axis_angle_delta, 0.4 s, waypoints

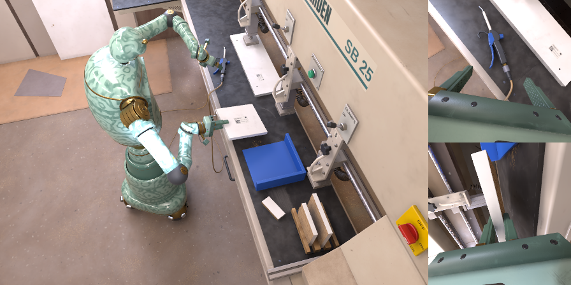R 470 -186 988, 98 8 -18, -18 -5 -98, 18. L 496 219 1035, 43 37 -82, 64 -77 0, 110. Base. Camera 212 -1251 2379, 10 57 -82, 97 -23 -4

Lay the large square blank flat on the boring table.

right position: -3.3 2.6 -5.9; rotation: 0.20 -0.89 -0.41 10.8; gripper: 0.0
left position: -0.1 0.0 0.1; rotation: 0.84 -0.51 0.18 0.7
base: 0.0 0.0 0.0
